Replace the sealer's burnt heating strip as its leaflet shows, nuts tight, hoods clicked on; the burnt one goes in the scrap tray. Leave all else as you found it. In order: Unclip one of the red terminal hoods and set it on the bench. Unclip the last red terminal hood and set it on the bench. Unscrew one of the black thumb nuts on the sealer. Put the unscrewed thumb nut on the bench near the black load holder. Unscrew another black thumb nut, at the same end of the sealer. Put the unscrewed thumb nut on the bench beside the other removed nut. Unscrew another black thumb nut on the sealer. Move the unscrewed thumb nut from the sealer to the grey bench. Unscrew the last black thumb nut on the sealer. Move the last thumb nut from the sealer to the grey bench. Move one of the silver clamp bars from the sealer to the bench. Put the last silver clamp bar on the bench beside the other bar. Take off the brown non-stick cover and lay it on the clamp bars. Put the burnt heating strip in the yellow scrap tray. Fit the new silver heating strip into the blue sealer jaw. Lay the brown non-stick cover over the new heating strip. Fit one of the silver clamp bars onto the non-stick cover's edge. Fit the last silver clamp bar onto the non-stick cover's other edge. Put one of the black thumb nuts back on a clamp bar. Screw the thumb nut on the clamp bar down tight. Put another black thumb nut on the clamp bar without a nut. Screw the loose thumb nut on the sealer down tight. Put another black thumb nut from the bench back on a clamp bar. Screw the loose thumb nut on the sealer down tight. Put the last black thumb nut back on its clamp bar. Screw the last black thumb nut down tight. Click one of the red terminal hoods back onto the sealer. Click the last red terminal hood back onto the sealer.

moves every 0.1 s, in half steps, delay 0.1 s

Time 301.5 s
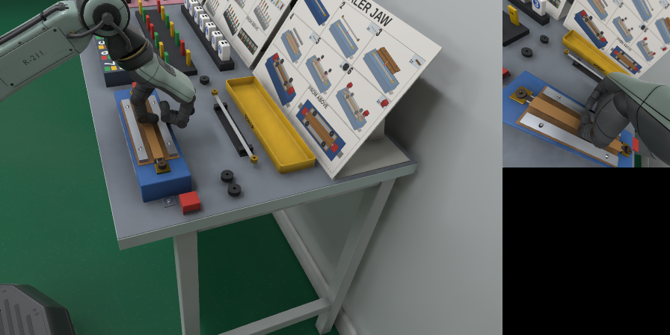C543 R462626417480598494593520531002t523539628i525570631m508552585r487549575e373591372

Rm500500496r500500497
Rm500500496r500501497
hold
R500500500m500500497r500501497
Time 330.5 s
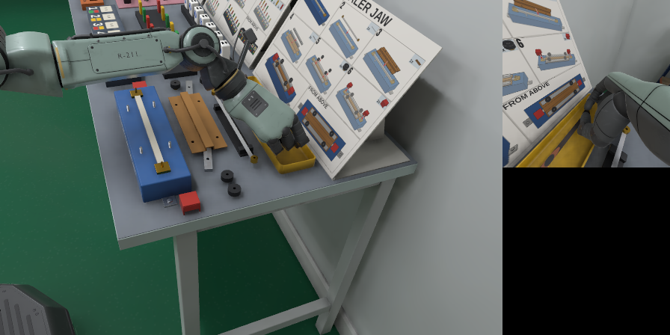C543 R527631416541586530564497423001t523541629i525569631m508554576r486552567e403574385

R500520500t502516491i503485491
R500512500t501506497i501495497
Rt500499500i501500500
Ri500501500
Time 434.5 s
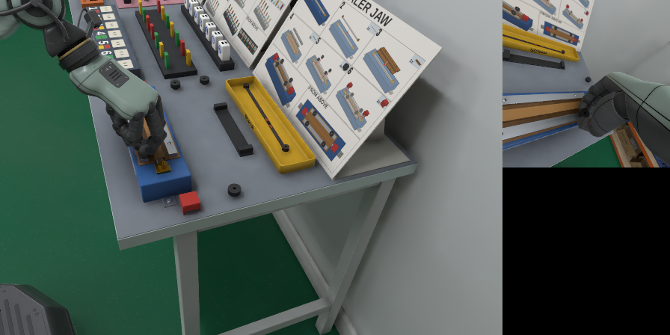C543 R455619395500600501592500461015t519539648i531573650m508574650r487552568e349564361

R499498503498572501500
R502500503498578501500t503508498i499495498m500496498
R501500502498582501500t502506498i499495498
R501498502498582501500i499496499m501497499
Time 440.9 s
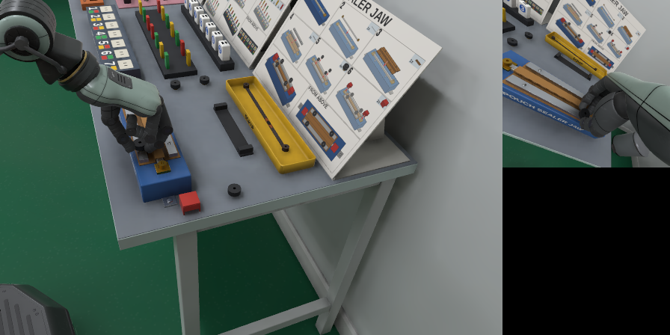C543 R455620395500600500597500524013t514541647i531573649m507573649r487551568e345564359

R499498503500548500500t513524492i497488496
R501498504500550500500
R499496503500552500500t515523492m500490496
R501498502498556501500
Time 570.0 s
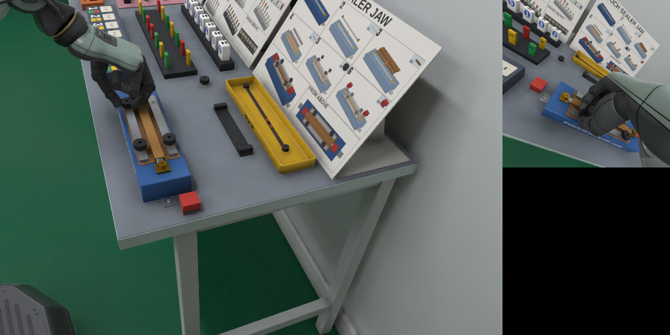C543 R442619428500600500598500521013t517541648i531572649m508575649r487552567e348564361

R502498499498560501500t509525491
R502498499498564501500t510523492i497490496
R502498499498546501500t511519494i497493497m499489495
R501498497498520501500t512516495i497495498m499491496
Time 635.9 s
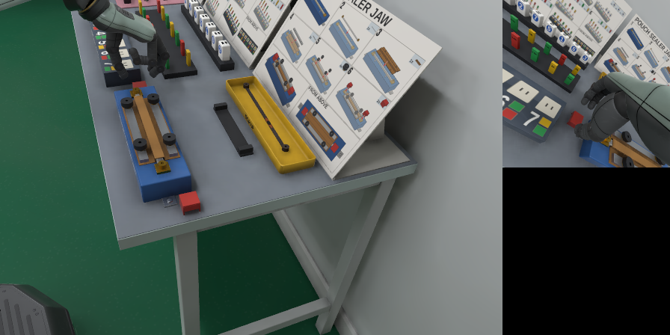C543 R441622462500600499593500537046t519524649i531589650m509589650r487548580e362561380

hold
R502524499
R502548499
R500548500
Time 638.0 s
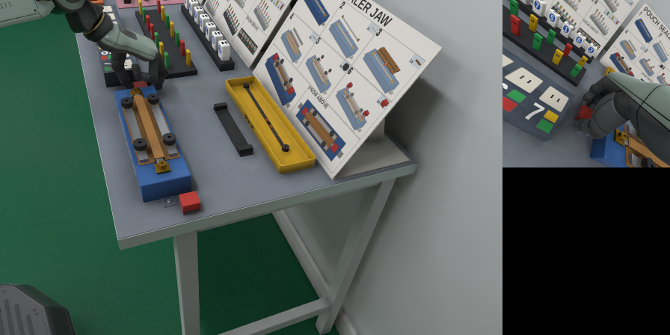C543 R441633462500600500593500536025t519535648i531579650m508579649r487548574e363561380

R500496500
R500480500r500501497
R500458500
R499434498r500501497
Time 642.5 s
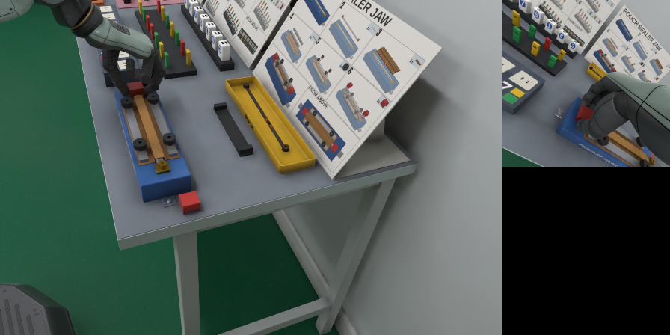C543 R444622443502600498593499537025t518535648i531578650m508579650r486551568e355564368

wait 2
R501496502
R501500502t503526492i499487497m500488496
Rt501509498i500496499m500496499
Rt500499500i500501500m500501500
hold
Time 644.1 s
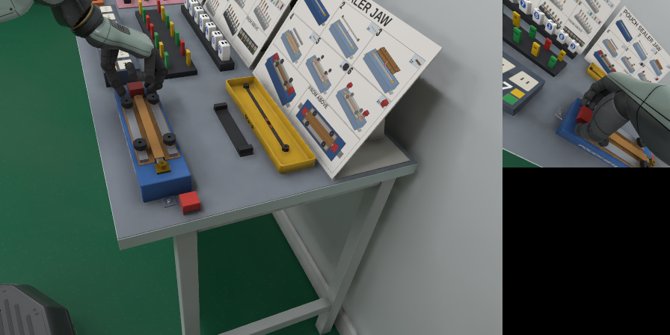C543 R444621444502600498593499538041t519525649i531585650m508586650r487548577e355563368

hold
Rr500500501
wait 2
R501478497
R505456492t500498500i500503500m500502500
R519454466t500497500m500503500
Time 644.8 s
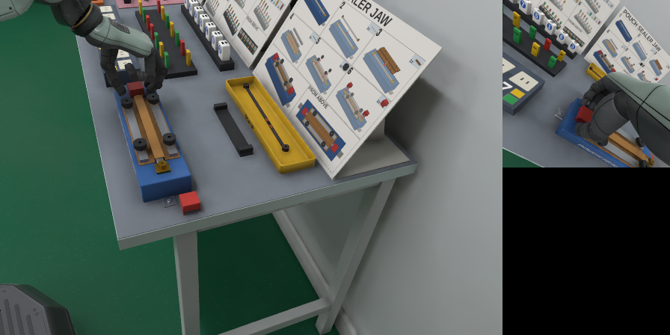C543 R444620443502600498593499538040t519526648i531585650m508586650r487548579e355563368

R532464436501500502500
R542480418t500499500
R548494409500502500500
R550500408
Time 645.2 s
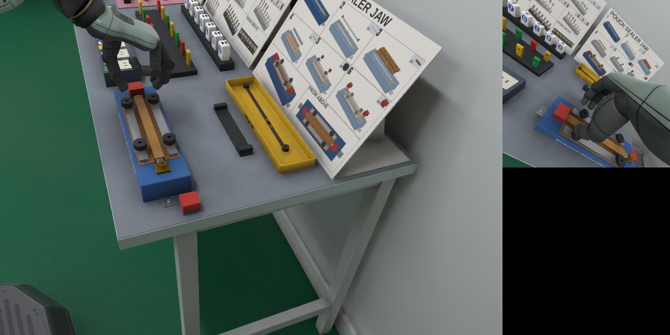C543 R450612431502600499593499538046t519524648i531588650m508589650r487548579e354564365

R548500409498502501500
R546500410
R548500409500502500500
R550500408
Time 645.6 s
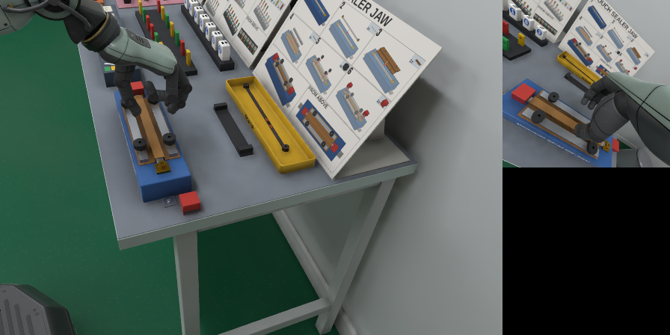C543 R461612411501600499593500537046t519524648i531588650m508589650r487548579e355564363

R548500409
R548500409
R548502409498502501500
R544516414
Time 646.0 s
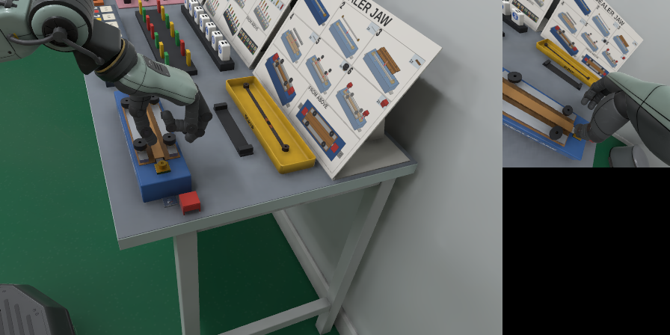C543 R472612390501600500593499536046t519524648i531588650m508589650r487548579e360563362

R541530423
R527544449
R512550478
R502532496
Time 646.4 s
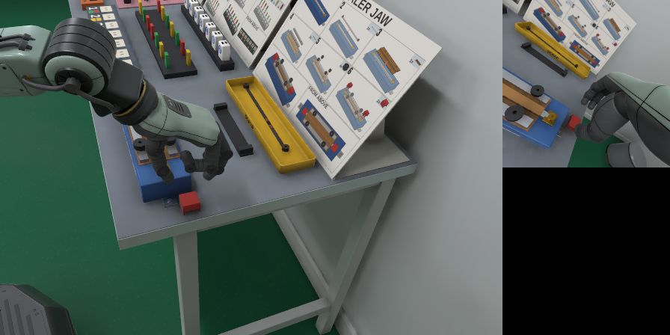C543 R480618374500600500593500536046t519524648i531588650m508589650r487548579e368562359

R498510501
hold
hold
R500516500
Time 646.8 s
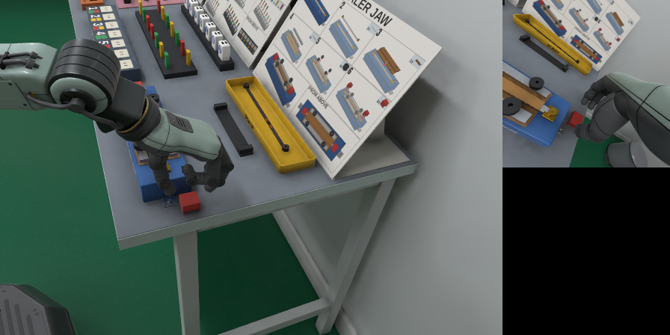C543 R481622373500600500593500536046t519524648i531588650m508589650r487548579e368562359

R500532500
R500534500
R500532500502498499500
R500528500
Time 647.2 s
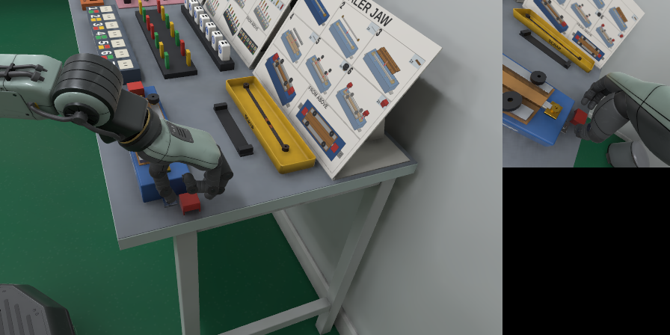C543 R481628373500600500593500536046t519524648i531588650m508589650r487548579e369562359

R500522500500500500500
R500512500
hold
hold
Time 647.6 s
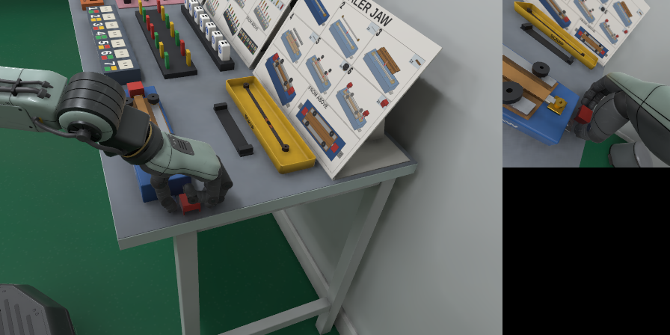C543 R481633373500600500593500536046t519524648i531588650m508589650r487548579e369562359

Rt500502500i500498500m500498500
Rt500505500i500495500m500495500
Rt500508500i500492500m500491500
Rt500510500i500490500m500489500
Rt500510500i500489500m500489500
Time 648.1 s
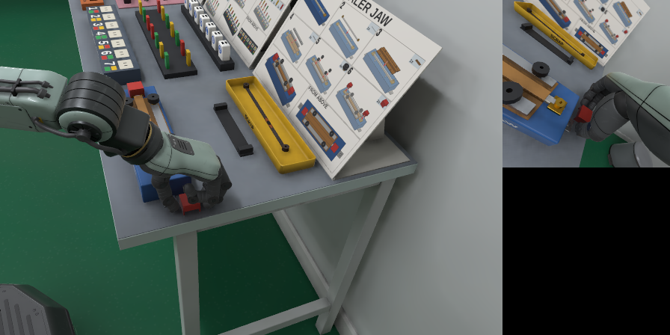C543 R481633373500600500593500536037t519528648i531584650m508584650r487548579e369562359

Rt500508500i500495500m500495500
Rt501505498i499498499m500497498
Rt502518494i498492497m499492495r500501497
Rt503530489i498486495m499486493r500500496
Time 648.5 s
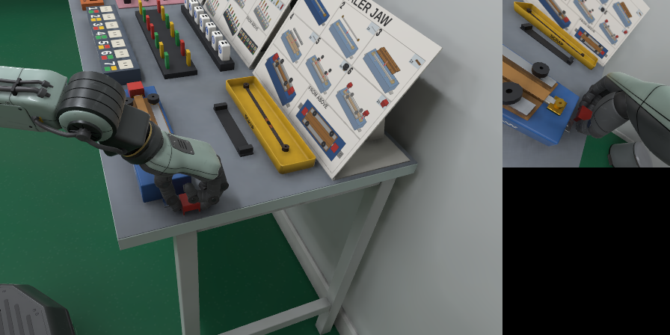C543 R481632373500600500593500536027t519532649i531578651m508578651r487548579e369562359

Rt503532488i498484494m499485493
Rt503532489i498483495m499484494r500500497
R500500500r500500497
Ri498483495r500500497
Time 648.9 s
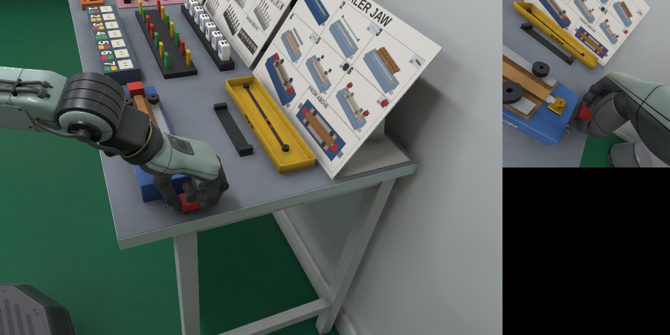C543 R481633373500600500593500536025t520534648i531578650m508578649r487548575e369562359

Rr500501497
Rr500501497
R500498500
R500480500r500501497
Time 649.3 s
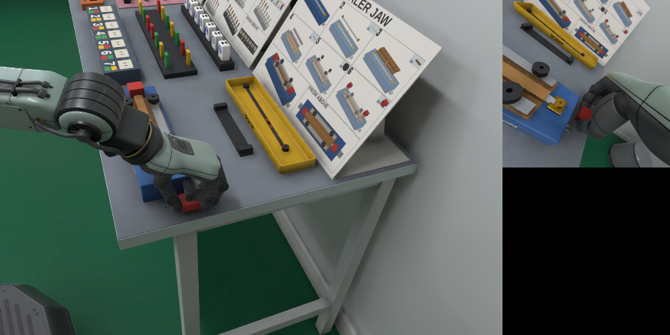C543 R481633373500600500593500536025t519533648i531578650m507577650r487549571e369562359

R500460500
R498436501
R496420505r500502499
R481426522499500506500
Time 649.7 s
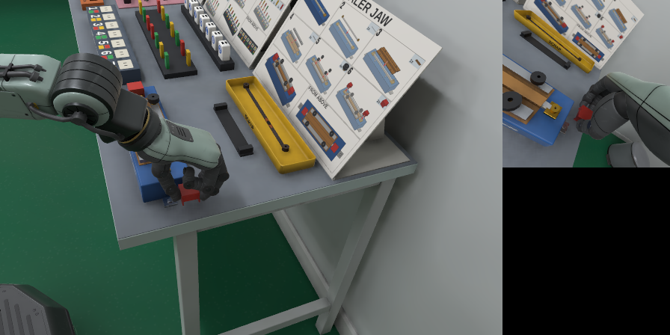C543 R481624373500600500593500536025t519533648i531577650m507577650r487550569e368562359

R462446541496498512500
R452476551494498513500
R452502551494498513500
R466522536496498512500
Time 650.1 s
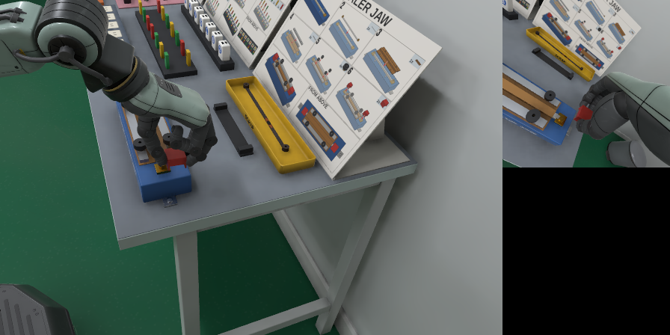C543 R473612381494600497593506537025t519533648i531577650m507577650r486552568e365562361

R486530519
R496520505
R498506501
hold
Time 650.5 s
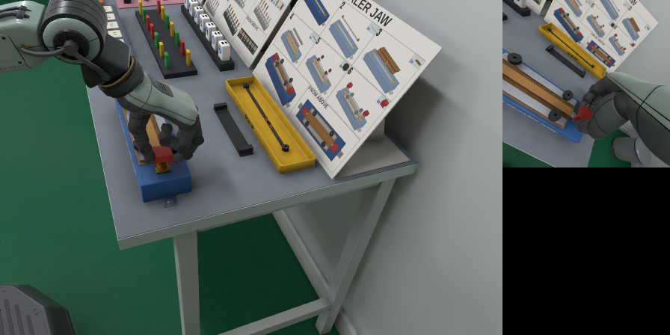C543 R468617386489599495592512537025t519533648i531577650m507577650r486552568e363563362

hold
R502508499505500504500
R503516498510500505500
R503514498
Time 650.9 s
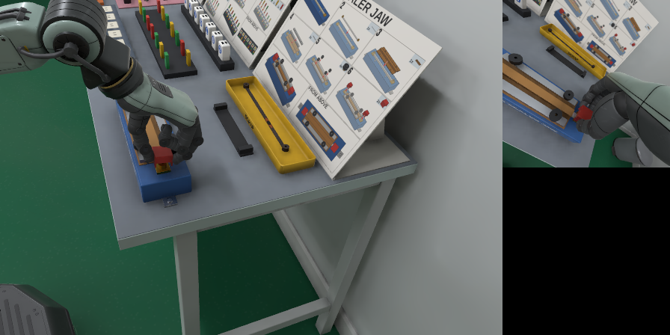C543 R468618386488599497592512538025t519533648i531577650m507577650r486552568e364563362

R502510499504500502500
R498504501
R497500499
R496500498501500497500
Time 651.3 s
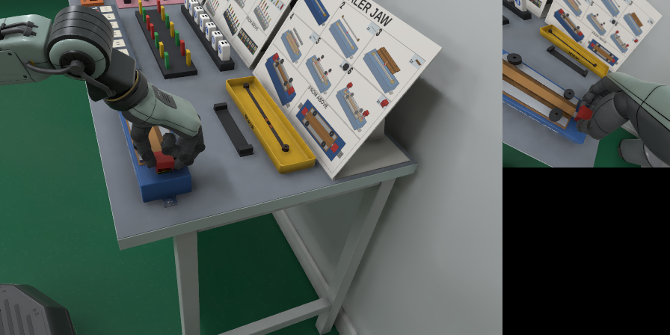C543 R468620386486599501592513538025t519533648i531577650m507577650r486552568e365562361

R496502498501500494500
R497502499502500492500
R497504499505500490500
R496506498506500487500
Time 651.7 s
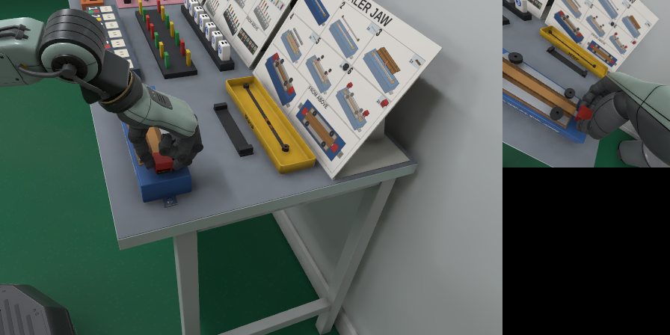C543 R468620385490599502592509538025t519533648i531577650m507577650r486552568e362563361

R496506498504500488500t502532488m500485494
R498504501503500493500
hold
hold
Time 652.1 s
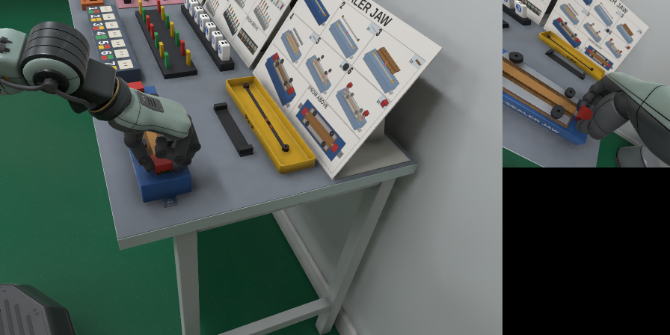C543 R468621385498600505592500539025t519534648i531577650m508577650r486552568e357564360

R500506500
R500510500
R500512500
R500516500
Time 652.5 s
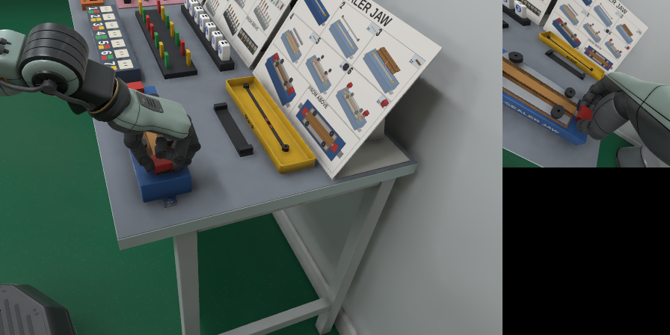C543 R468621385498600505592500538024t519534648i531577650m508577650r486552568e357564360

R500520500
R498522501
Rt504533489m499484494
R501518502
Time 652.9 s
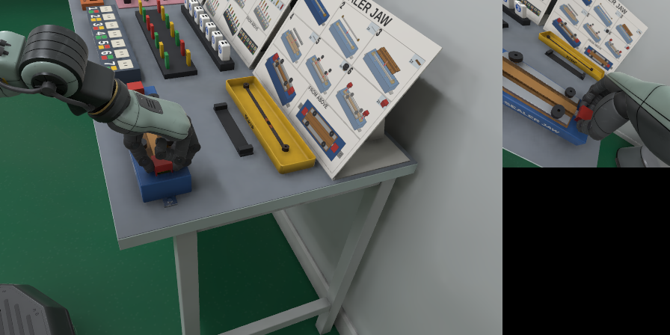C543 R468622385499600505592499538024t519533648i531577650m508577649r486552568e357564360

R501510502
R498502501
R498496501
R500494500
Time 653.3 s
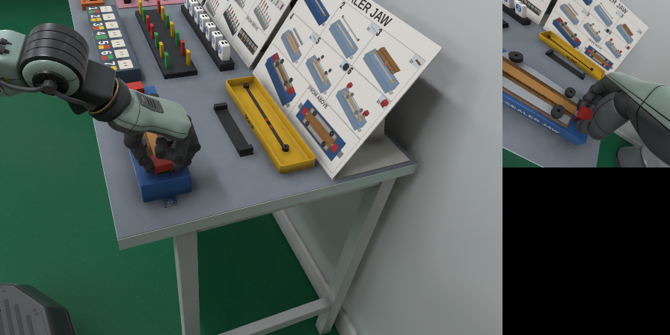C543 R468621385498600505592500539025t519533648i531577650m508577650r486552568e357564360

R500494500
hold
R501494502
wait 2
R500496500
R500500500t503525492i498488496m500488495
Rt501509498i499496499m500496499
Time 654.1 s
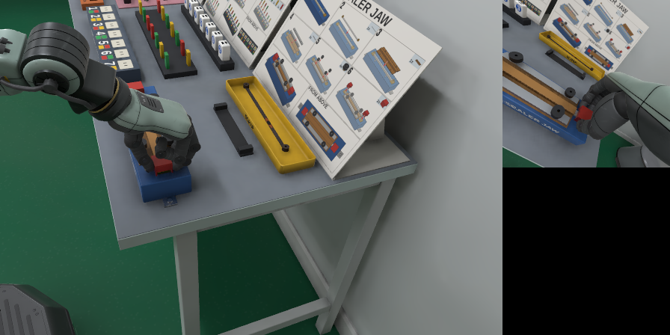C543 R468621385498600505592500539025t519533648i531577650m508577650r486552568e357564360

Rt500499500i500501500m500501500
hold
Ri500501500m500501500
Rt500500499i500501500m500501500
Rt500498500i500503500m500503500
Rt500494500i500507500m500507500r500498503
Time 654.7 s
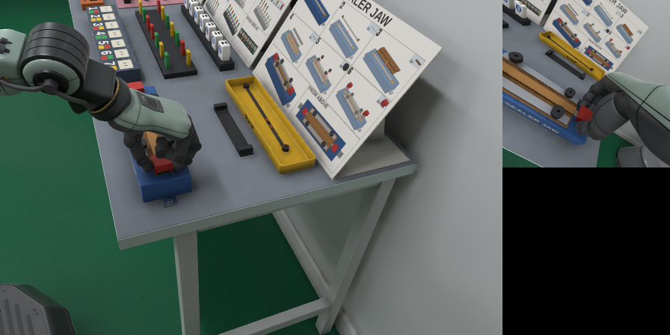C543 R468621385498600505592500539030t519530648i531579650m508579650r486552568e357564360

Rr500499506
Rt501497500r500499506
Rt501500500r500499507
Rr500498505
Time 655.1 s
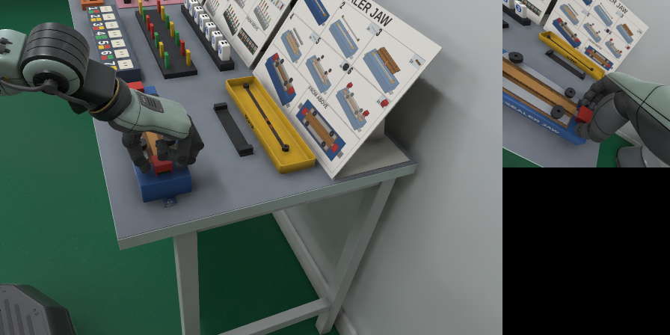C543 R468621385498600505592500539041t519525648i531586650m508586650r487551574e357564360

Rr500498505
hold
Rt500501500
hold
hold
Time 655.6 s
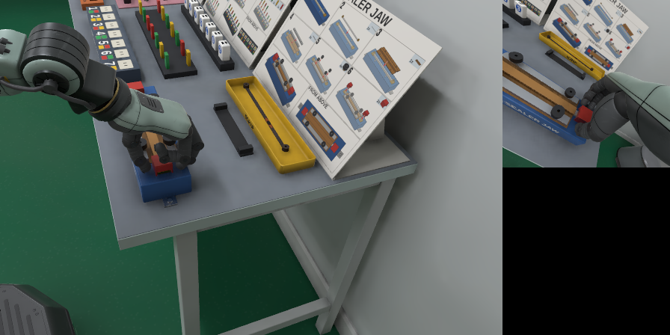C543 R468621385498600505592500539040t520526648i531586650m508586650r487548580e357564360

R500486500
R498468501t500498500i500501500m500502500
R495446503t500495500i500505500m500505500
R488432508t500491500i500508500m500508500
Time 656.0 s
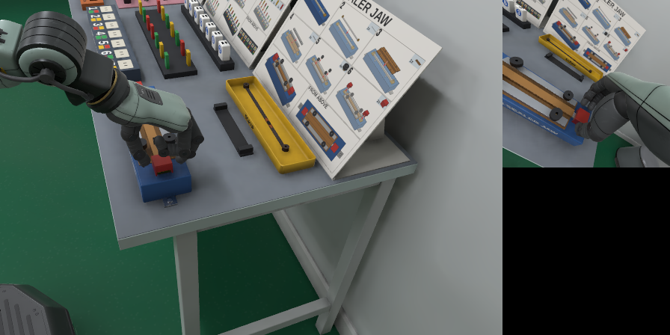C543 R467616385498600505592500539042t520526648i531587650m508587650r487548580e357564360

R477426515497500499500t500489501i500511500m500510500
R464426521496502498500t500488501i500511500m500511500
R454430528494502499500t500490500i500509500m500509500
R450438530496500501500
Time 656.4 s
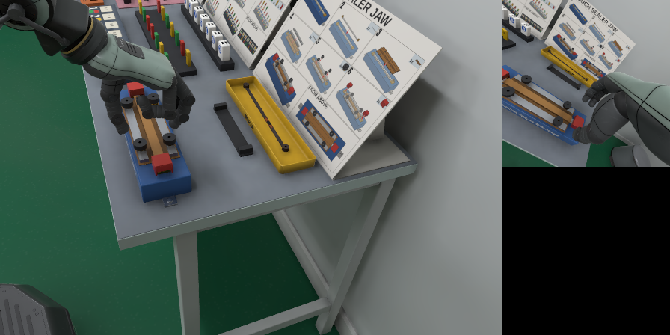C543 R461600389500600503593499538067t519513649i531599650m508599650r487548580e353564361

R457450526496500501500
R470464520t500499500
R485482510
R497496502
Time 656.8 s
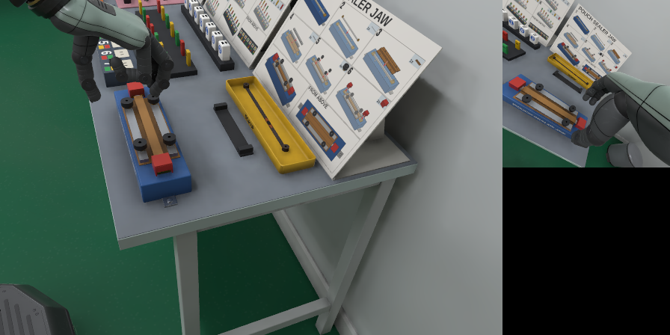C543 R453590394500600500593500537075t519509649i531603650m508603650r487548580e349564360

R501500502500500500500
hold
hold
hold
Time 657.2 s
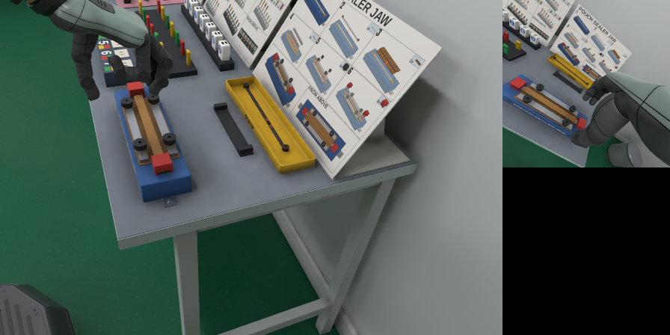C543 R453590394500600500593500537075t519509649i531603650m508603650r487548580e349564360

hold
hold
hold
hold
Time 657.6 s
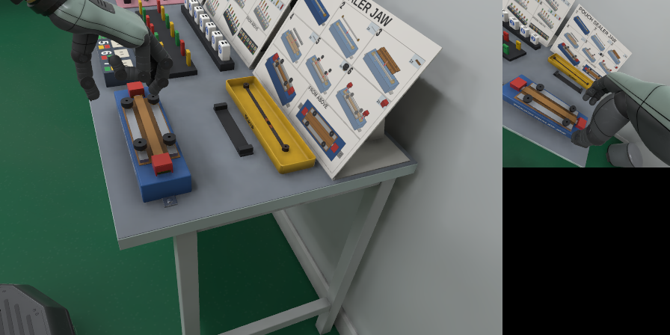C543 R453590394500600500593500537075t519509649i531603650m508603650r487548580e349564360

hold
hold
hold
hold
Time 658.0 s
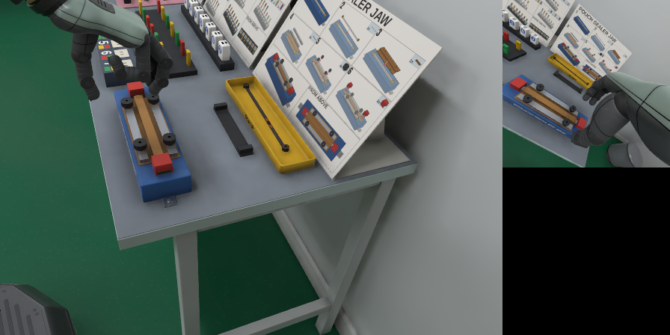C543 R453590394500600500593500537075t519509649i531603650m508603650r487548580e349564360

done
